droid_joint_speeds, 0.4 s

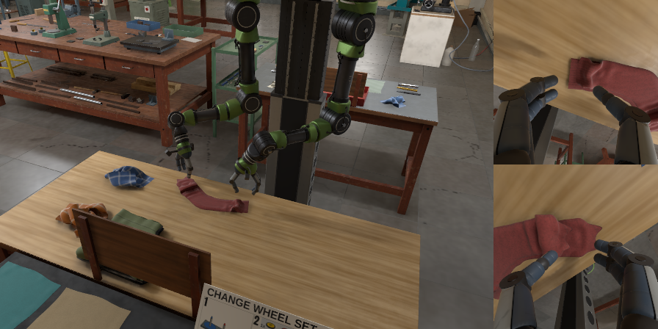R joints 49 -12 98 40 -95 76, 319 -388 870, 1 0 -100, -58 -82 -1, 54, tips 0 -36 145, 12 36 146, -12 35 146. L joints -39 -4 96 22 -58 144, 380 -68 900, 0 1 -100, 35 -94 -1, 52, tips 0 35 145, 12 -34 146, -12 -35 146. Torso joints 788. Base. Camera 1589 392 1832, -79 -30 -53, -37 93 3

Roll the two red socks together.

[-0.01, 0.01, -0.04, 0.00, 0.03, 0.00, 0.57, 0.000, 0.000, 0.000, 0.000, 0.000, 0.000, 0.000, 0.000, 0.000, 0.00, 0.00, 0.00, 0.00, 0.00, 0.00, 0.59, 0.000, 0.000, 0.000, 0.000, 0.000, 0.000, 0.000, 0.000, 0.000, 0.000, 0.000, 0.000, 0.000]
